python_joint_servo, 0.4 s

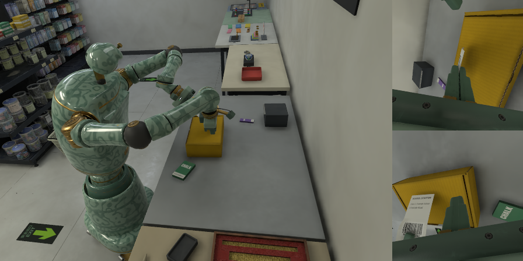R joints 119 25 -94 72 -96 97 18, 630 -93 144, 1 32 -95, -1 -95 -32, 0. L joints 124 27 -96 122 -152 93 -21, 561 30 168, 72 -18 -67, -68 2 -73, 0. Torso joints 175. Base. Camera 725 -1025 805, -14 81 -57, 99 11 -9
right.servo_j([2.085, 0.442, -1.646, 1.259, -1.681, 1.689, 0.308])
right.gripper.move(0.000)
left.servo_j([2.171, 0.464, -1.682, 2.135, -2.652, 1.626, -0.369])
left.gripper.move(0.000)
torso.move(0.175)
base.move(0.000, 0.000, 0.000)

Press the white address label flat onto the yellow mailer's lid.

right.servo_j([2.037, 0.254, -1.628, 1.184, -1.703, 1.621, 0.442])
left.servo_j([2.103, 0.452, -1.752, 2.185, -2.779, 1.630, -0.282])
left.gripper.move(0.001)
